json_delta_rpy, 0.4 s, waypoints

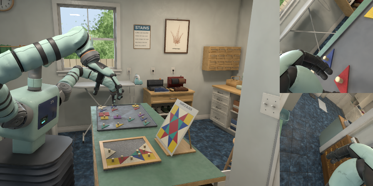R 499 -308 1287, 0 0 -100, 94 -34 0, 81, tips 13 -10 103, 18 89 104, 3 90 105. L 317 662 970, 0 0 -100, 28 -96 0, 33, tips 13 -17 105, 20 -62 105, 5 -62 106. Base. Camera 658 -953 1447, -7 97 -23, 100 8 1

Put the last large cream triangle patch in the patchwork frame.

{"right": {"position": {"x": 0.1, "y": 0.1, "z": -0.1}, "thumb": {"thumb_x": 0.0, "thumb_y": 0.1, "thumb_z": 0.0}}, "left": {"position": {"x": -119.8, "y": 78.3, "z": -2.8}, "rotation": {"roll": 0.1, "pitch": -0.1, "yaw": 28.6}, "thumb": {"thumb_x": 0.1, "thumb_y": 0.2, "thumb_z": 0.0}, "index": {"index_x": 0.0, "index_y": -0.1, "index_z": 0.0}, "middle": {"middle_x": 0.0, "middle_y": -0.1, "middle_z": 0.0}}, "base": {"forward": 0.1, "left": 0.0, "turn_left": 0.0}}
